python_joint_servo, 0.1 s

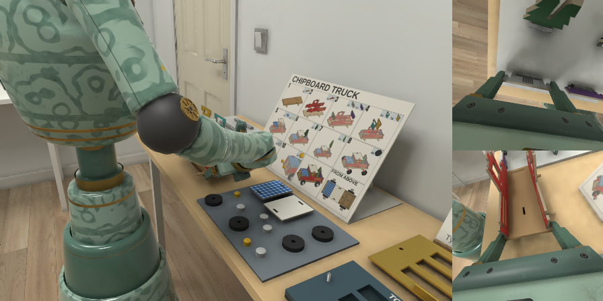R joints 22 34 -56 81 113 -63 107, 328 -87 38, -13 78 -62, 99 16 0, 91. L joints 60 73 -123 117 52 -51 -87, 202 369 39, 0 0 -100, 16 -99 0, 91. Torso joints 464. Base. Camera 79 -873 450, 28 88 -39, 95 -31 0
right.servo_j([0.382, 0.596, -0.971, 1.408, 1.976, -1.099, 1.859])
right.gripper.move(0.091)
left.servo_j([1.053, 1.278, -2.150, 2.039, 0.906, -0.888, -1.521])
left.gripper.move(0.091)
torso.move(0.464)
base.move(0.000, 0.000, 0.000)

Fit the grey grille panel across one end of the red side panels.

right.servo_j([0.379, 0.596, -0.967, 1.407, 1.984, -1.100, 1.852])
right.gripper.move(0.081)
left.servo_j([1.075, 1.312, -2.146, 2.082, 0.930, -0.920, -1.533])
left.gripper.move(0.081)
